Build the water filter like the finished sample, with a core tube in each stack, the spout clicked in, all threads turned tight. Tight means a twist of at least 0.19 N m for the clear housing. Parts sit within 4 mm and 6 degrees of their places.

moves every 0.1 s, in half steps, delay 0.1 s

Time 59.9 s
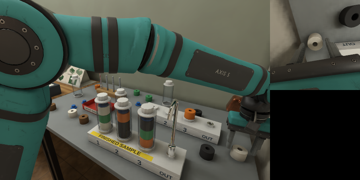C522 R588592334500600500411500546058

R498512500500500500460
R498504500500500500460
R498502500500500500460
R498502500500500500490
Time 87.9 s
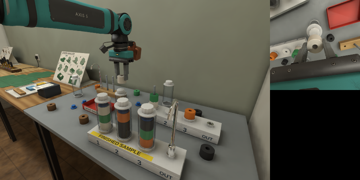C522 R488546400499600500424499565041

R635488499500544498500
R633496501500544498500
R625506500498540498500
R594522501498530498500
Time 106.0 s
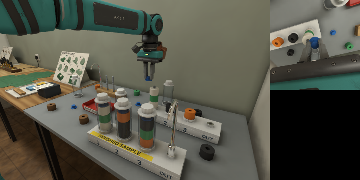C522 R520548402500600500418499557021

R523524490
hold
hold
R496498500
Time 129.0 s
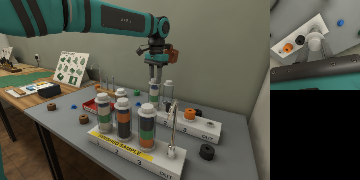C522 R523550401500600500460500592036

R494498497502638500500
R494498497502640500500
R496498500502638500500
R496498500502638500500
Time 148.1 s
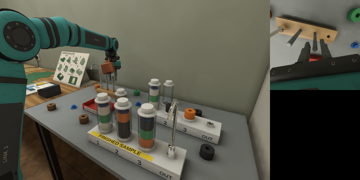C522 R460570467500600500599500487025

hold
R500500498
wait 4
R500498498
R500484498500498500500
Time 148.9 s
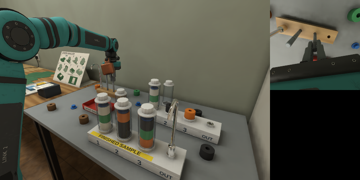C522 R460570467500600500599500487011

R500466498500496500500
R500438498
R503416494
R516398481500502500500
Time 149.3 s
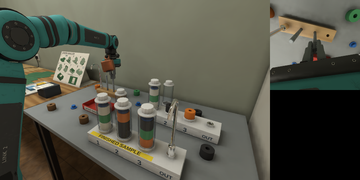C522 R460562467500600500599500489011

R534388465500506500500
R551390447500510500500
R565398434500514500500
R574410425500516500500
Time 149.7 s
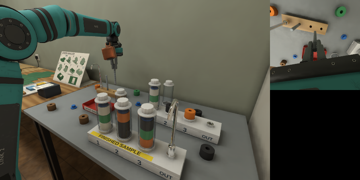C522 R468544460500600500599500484011

R580420419500516500500
R582426418500516498500
R585430414500518498500
R587436412498520498500
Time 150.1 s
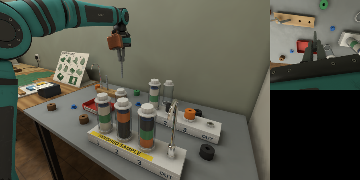C522 R482531446500600501597500474011

R589442412498520500500
R589446410500518500500
R589452408500514500500
R591456406500510498500
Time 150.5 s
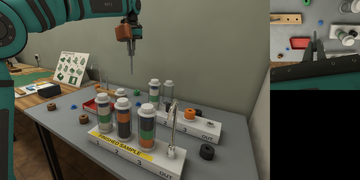C522 R497521430499600501593501464011

R593462407498508498500
R593470407498508498500
R594478405500512500500
R594488405500518500500
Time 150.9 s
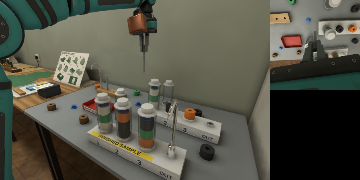C522 R514516414500600500591500459011

R596498405500524500500
R593516407498530498500
R589534410498536498500
R578560419498534498500
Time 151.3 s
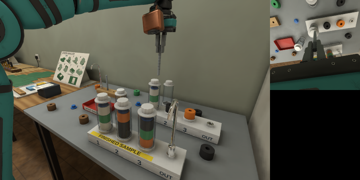C522 R531518398500600501583500444011

R565582432500530500500
R547604452500520500500
R527616468
R511608485498504498500
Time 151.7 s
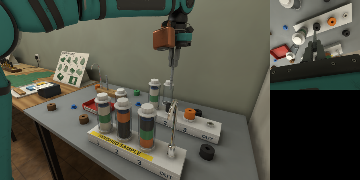C522 R541535388500600501574501433011

R501586492
R498550498
hold
hold
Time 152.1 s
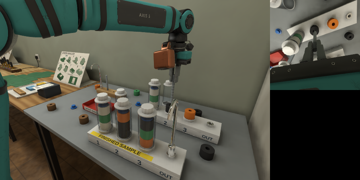C522 R541547387500600500574500433011

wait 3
R496498500
R494498501
hold
hold
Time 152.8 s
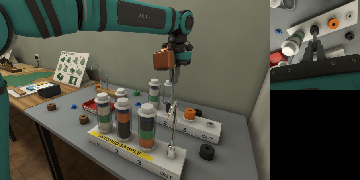C522 R541547388500600500574500433011

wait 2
R498504500500500502500
R498514500498500502500
R498528500
R498536500
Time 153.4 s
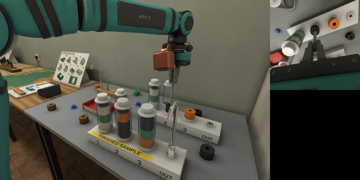C522 R541549388499600499574500433011

R496542500
R496546500
R498548500
R498546498
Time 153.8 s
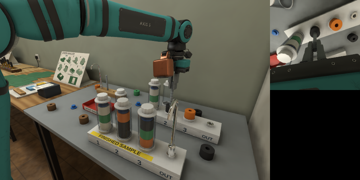C522 R541557388499600499574500433011

R498538498
R496530498
R496516500
R498506500
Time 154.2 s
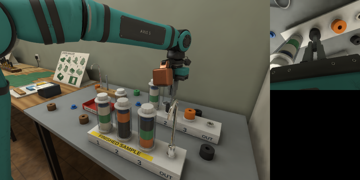C522 R541564388499600499574500433011

hold
hold
R498500500500500500517
hold
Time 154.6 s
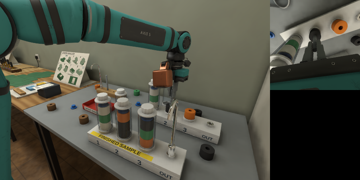C522 R541564388499600499574500433011

hold
hold
R496478498
R498450498
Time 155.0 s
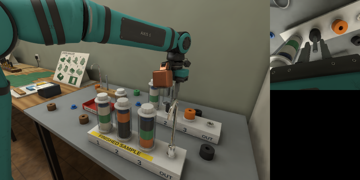C522 R541564388499600499574500433028

R496416502
R491396505500498500500
R474396522500490500500
R448412543500478500500
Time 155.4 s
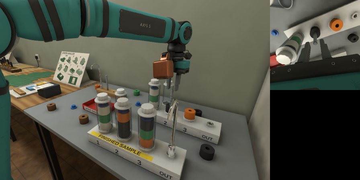C522 R540551389499600499574500433028

R423436567502466500500
R408458581502460500500
R403474587502458500500
R403486589500456500500
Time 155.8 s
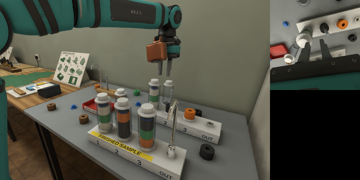C522 R528540400499600499586500449028

R401492589500456500500
R401496589500456500500
R401500589502456500500
R401504589502456500500
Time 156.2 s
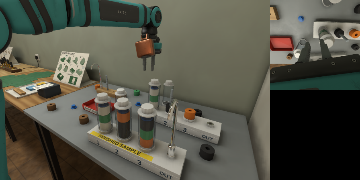C522 R511539416500600499596500473028

R401508589502456500500
R401510589502456500500
R401512589502456500500
R403514587502456500500
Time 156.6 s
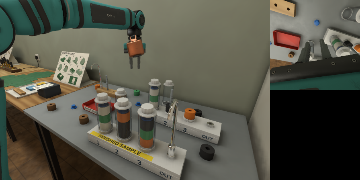C522 R494541431501600499600499500028

R403516587500456502500
R403518587500458502500
R403520587500458502500
R403522587502458500500
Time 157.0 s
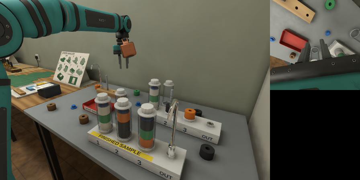C522 R478544447500600499597500526028

R403524585502456500500
R403528585502456500500
R405532585502458502500
R408536583502460502500
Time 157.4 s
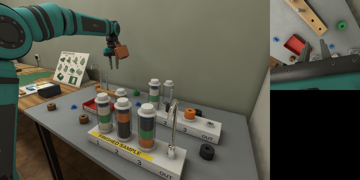C522 R461549462501600499586500550028

R423542571502466502500
R443546551502474500500
R467538529502484500500
R485522511
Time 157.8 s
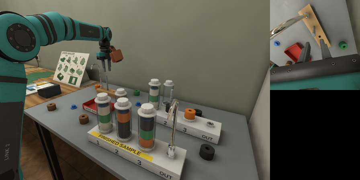C522 R448557474500600500575500566028

hold
hold
hold
hold
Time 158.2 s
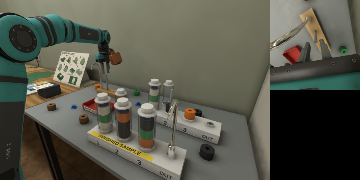C522 R447559475500600500574500568028

hold
R502498496
R504498496
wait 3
R500522498
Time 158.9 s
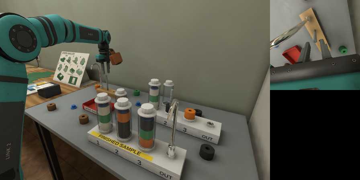C522 R448559475500600500574500568028

R500548498
R500562498
R500554498
R500534496
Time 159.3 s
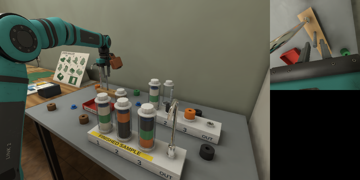C522 R448568475500600500574500568028

R500518496500500500472
R500506498
R500502498
hold
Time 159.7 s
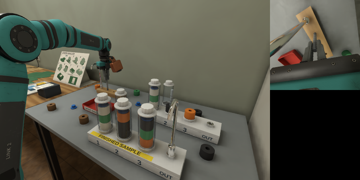C522 R448571475500600500574500568011

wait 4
R500498498
R500480498
R500456498
R500424496
R505404494
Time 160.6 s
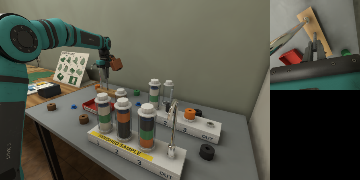C522 R448565475500600500574500568011

R530400483500504500500
R557408467500508500500
R589424452500512500500
R604440442500512500500
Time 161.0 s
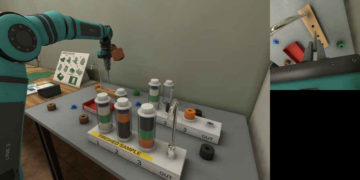C522 R455549471500600500576500565011

R615454437500514500500
R617464433500516500500
R617470431500516500500
R617476429500516498500
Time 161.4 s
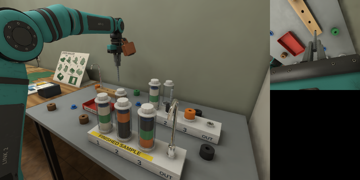C522 R475542460499600500582500558011

R616480427500516498500
R614482423498516498500
R612484420498516500500
R611486416498516500500
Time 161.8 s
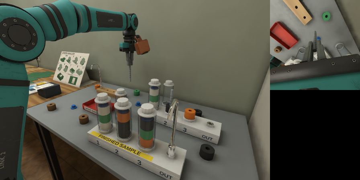C522 R495539447500600500587500550011

R609488414500516498500
R605490410500516498500
R601492407500516498500
R598494405500516500500
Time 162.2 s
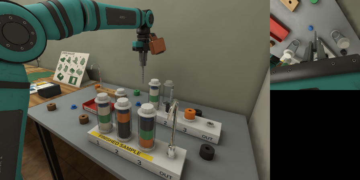C522 R514538432500600500591500541011

R594496401498516500500
R592498398498516498500
R589500394498516498500
R585500394500516498500
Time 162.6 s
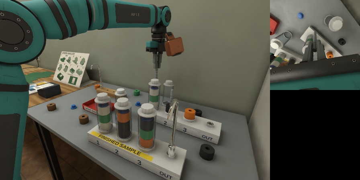C522 R531538415500600500595500532011

R583502391500516500500
R581504389500516500500
R579506389498516498500
R575510387498516498500
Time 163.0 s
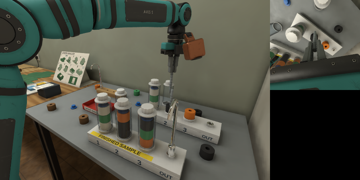C522 R546539396499600501597501523011

R571514388498514498500
R566522396498514500500
R550532420498510500500
R531538449
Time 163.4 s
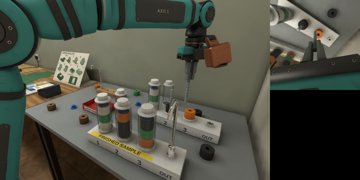C522 R558543378499600500599501514011

R512528477500504498500
hold
hold
hold
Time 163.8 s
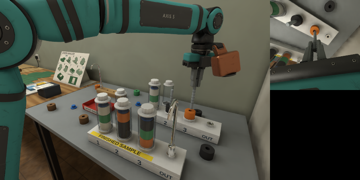C522 R560547375500600500599500513011

hold
hold
hold
R494496499
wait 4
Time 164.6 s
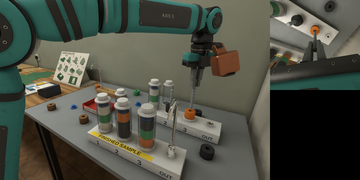C522 R559547375500600500599500513011

R496510500
R496524500
R496544500
R496556500
R498558500
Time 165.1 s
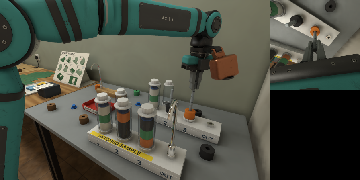C522 R559552375500600500599500513011

R498554500
R498546498
R498538498
R496524498
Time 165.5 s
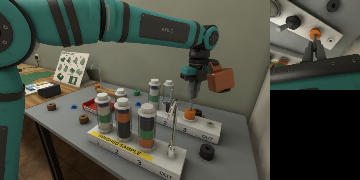C522 R559562375500600500599500513011

hold
hold
hold
R498500500500500502517
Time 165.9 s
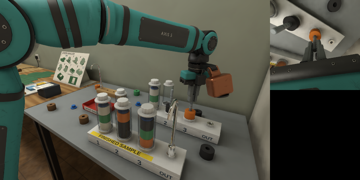C522 R559564375501600500599499513011

hold
hold
hold
R496490500
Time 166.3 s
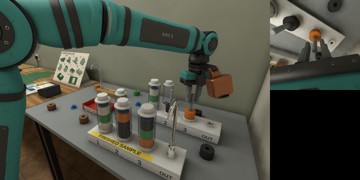C522 R559565375500600500599500513028

R498462500
R498430500
R504410504500498498500
R511416513500494498500
